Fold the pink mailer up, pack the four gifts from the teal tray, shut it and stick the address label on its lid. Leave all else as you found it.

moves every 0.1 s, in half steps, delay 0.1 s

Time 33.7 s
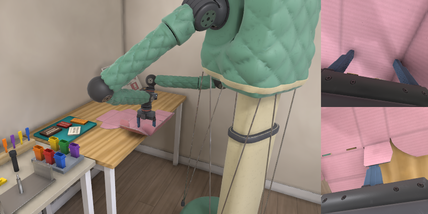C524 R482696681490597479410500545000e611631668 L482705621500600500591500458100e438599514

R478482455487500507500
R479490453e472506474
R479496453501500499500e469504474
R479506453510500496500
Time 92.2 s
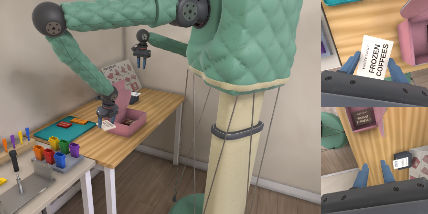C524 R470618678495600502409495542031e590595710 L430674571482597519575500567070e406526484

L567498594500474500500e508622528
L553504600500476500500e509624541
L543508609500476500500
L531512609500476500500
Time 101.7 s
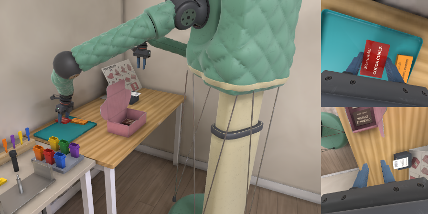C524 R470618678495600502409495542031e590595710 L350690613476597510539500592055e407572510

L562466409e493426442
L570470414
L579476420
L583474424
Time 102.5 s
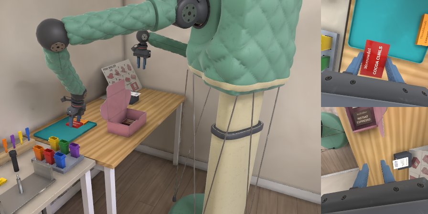C524 R470618678495600502409495542031e590595710 L378681583476597510540500592055e406538488

L604482452
L605482456
L608482464
L608482473
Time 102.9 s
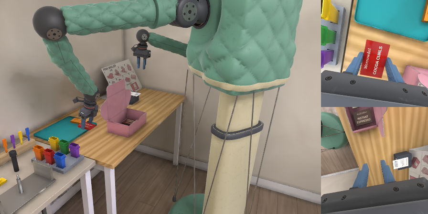C524 R470618678495600502409495542031e590595710 L399677573476597510540500592055e406528485

L612484483
L615484494500502500500
L610486512
L606490531
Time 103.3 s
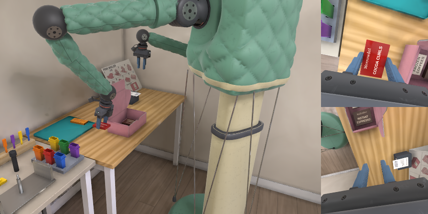C524 R470618678495600502409495542031e590595710 L421674569476597510541500591055e406527484

L594494553
L583498573
L564502588
L551506601e515620538
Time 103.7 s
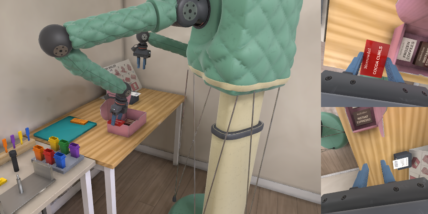C524 R470618678495600502409495542031e590595710 L442674582477597510541500591055e408543485

L533510602
L526512609500502500500
L517514606
L513514602
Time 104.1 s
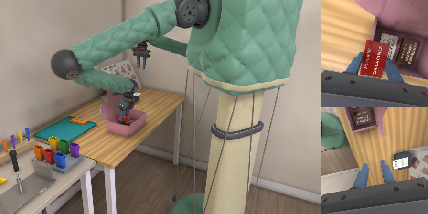C524 R470618679496600502409495542031e590595710 L448676603477597510542500591055e412567493

L506508567
hold
L503496500
hold
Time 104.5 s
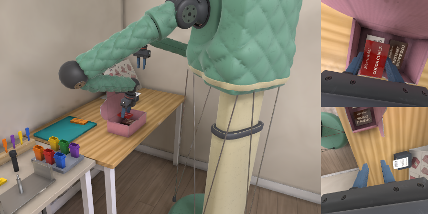C524 R470618679495600502409495542031e590595710 L449678615477597510542500591055e415580502

hold
hold
L493536504
L484576507
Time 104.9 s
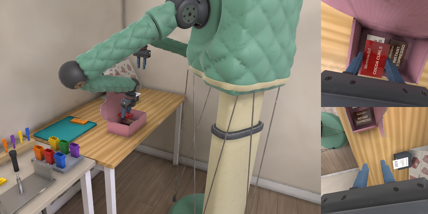C524 R470618678495600502409495542031e590595710 L449679615477597511542500591055e415580502

L486592506
L493580504e518540519
L499560501
L501540499501500501509
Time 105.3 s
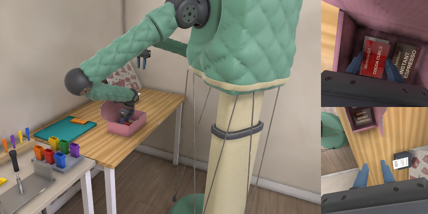C524 R470618679496600502409495542031e590595710 L446697616477597510542500591055e418588504

L503518497
hold
L503496500
hold
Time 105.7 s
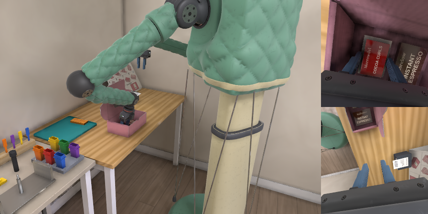C524 R470618678495600502409495542031e590595710 L446701616477597511542500591064e420590505

hold
L509456497
L516414493
L520392489
L517400483e473448490
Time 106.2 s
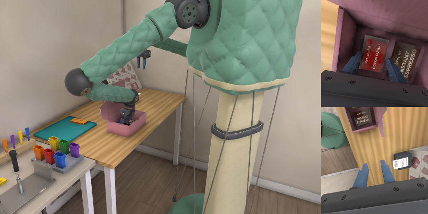C524 R470618678496600502409495542031e590595710 L447693616477597511542500591064e418587503

L489424455
L461452423500500500497
L443466405
L440468402500498500497
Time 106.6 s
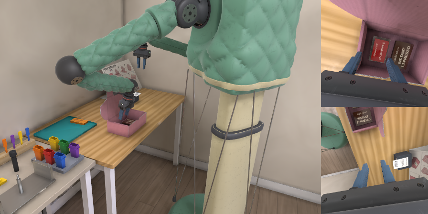C524 R470618678495600502409495542031e590595710 L445677607476597511542500591062e412571496

L439466403
L436464406497498500497
L432462416
L424460417500498500497
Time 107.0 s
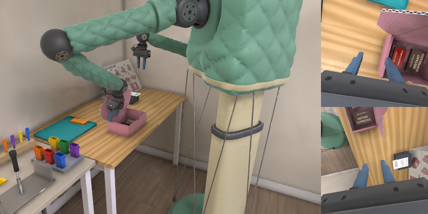C524 R470618678496600502409495542031e590595710 L432671587477597510541500591056e407544487

L420460430
L411458441500498500497
L403454467
L398454493500496500497
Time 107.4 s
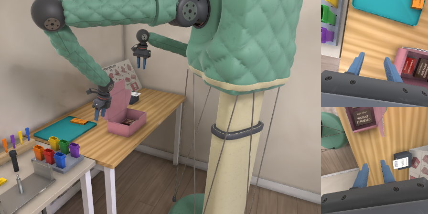C524 R470618679495600502409495542031e590595710 L418664574477597510540500592050e405517485

L404460530
L409466559500496500497
L423478578499496501500
L430488588499496501497
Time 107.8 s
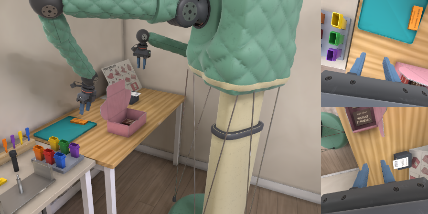C524 R470618678495600502409495542031e590595710 L395656577477597510538500593044e405510485

L441502594
L445512598501498501497
L452524600501498501500
L457534599501498501497e502646554
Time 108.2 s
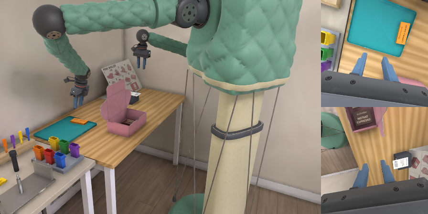C524 R470618678496600502409495542031e590595710 L380656596476597509536500593038e405530488

L464546597
L469554597500498503497
L475564595
L479568590500498503497
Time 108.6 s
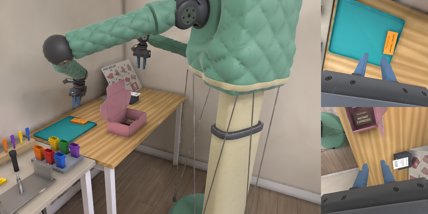C524 R470618678495600502409495542031e590595710 L372666616477597509534500594032e405557499

L485572588501498501500
L488568579501498501497
L497546551
L501516518
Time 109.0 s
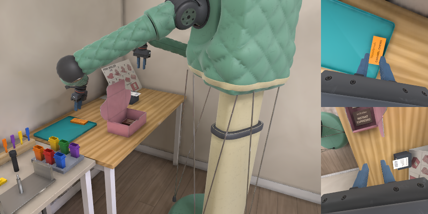C524 R470618679495600502409495542031e590595710 L367680634477597508533500594026e409579515

R503496497 L503498497500500503500
hold
L504500499500500500497
L503524500
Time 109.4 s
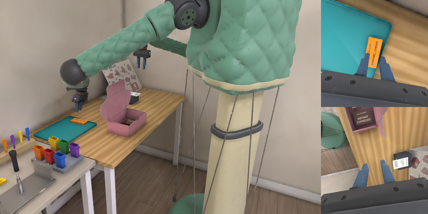C524 R470618678495600502409495542031e590595710 L367683637476597508533500594026e410581518

L500552500500500500497
L501570499e518542536
L503564497500498503500
L503542497
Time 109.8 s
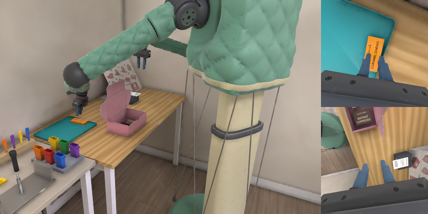C524 R470618678495600502409495542031e590595710 L367690637476597508533500594020e412586521

L503524497
L500512497
L503512497500500500500
L501506493
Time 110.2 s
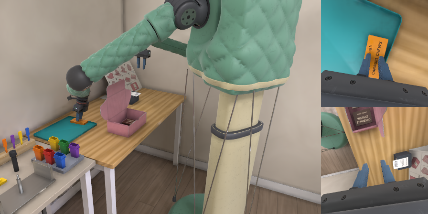C524 R470618678495600502409495542031e590595710 L367699637475597508532500595020e414590523

L500504486
L497504480
L496504479
hold
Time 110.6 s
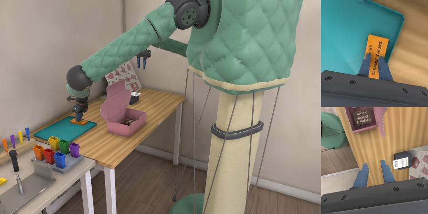C524 R470618678495600502409495542031e590595710 L367700635475597508532500595020e414589522

L499500490500500500508
L501486496
L501468496500500500540
L503452500500500500538
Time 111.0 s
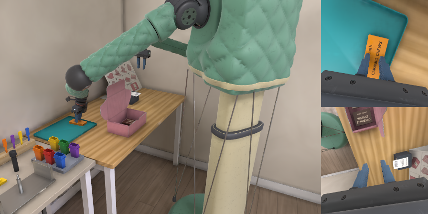C524 R470618678495600502409495542031e590595710 L366700633476597508532500595024e414588520

L503448500
L503464500
L501482499
hold
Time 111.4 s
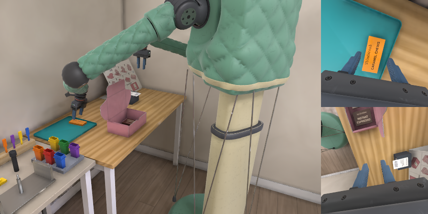C524 R470618678495600502409495542031e590595710 L366692633476597508532500595066e412584518

hold
L501524499500500500497
L500550497
L503558497
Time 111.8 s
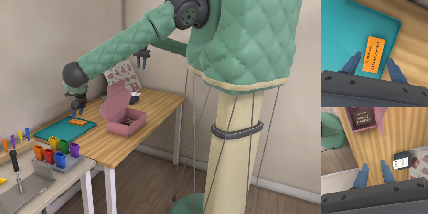C524 R470618678495600502409495542031e590595710 L366692633476597508532500595066e412585518

L501544499e511530531
L504526499
hold
hold
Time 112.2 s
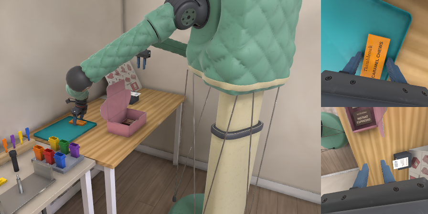C524 R470618678496600502409495542031e590595710 L365704633476597508532500595063e414590522

L501496499499502501497
hold
L503496500500500500500
L501496499500498500497
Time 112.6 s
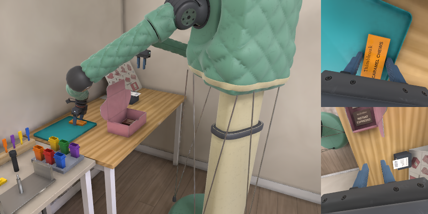C524 R470618678495600502409495542031e590595710 L365704633476597508533501594060e414590522

hold
L501496499500500500497
hold
L503496500501500501497
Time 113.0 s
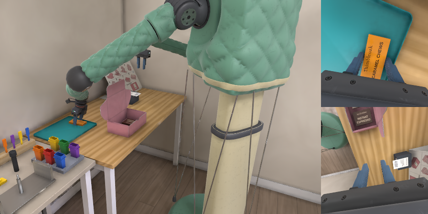C524 R470618678495600502409495542031e590595710 L365704633476597508533500595054e414590522

hold
L504496499500500500497
hold
L501496499500500500497
hold
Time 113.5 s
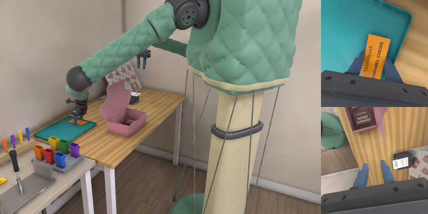C524 R470618678495600502409495542031e590595710 L365704633476597508532500595050e414590522

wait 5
L501460499
L501426496
L495402474
L495402452
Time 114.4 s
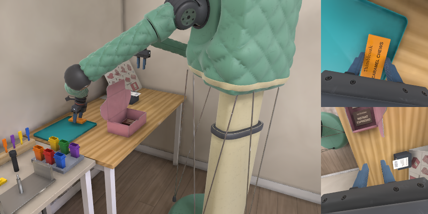C524 R469618678496600502409495542031e590595710 L365697633475597508533500595050e413586519

L492400435500502500500
L501406429
L505410425
L515414421
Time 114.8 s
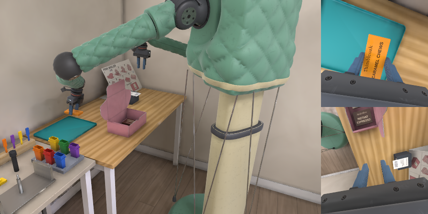C524 R470618678495600502409495542031e590595710 L364680623475597508533500594050e408569505

L528424417
L538432413500502500500
L549440410
L559450411
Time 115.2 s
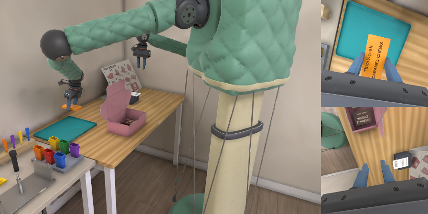C524 R470618678495600502409495542031e590595710 L368664607475597509534500594050e405545492

L569460413499502499500
L579470417
L590480423
L594486430500502500500
